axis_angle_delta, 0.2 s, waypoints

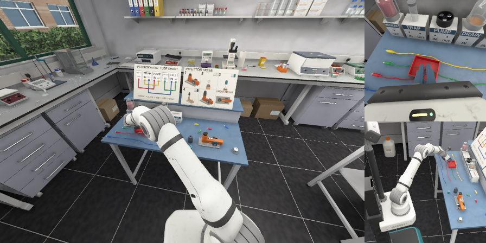R 704 466 940, 69 7 -72, 10 -100 0, 6. Base. Head 0 40. Camera 9 150 1546, 77 0 -64, 0 -100 0

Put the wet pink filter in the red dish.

position: 0.4 0.7 -2.2; gripper: 0.0
base: 0.1 0.0 0.0
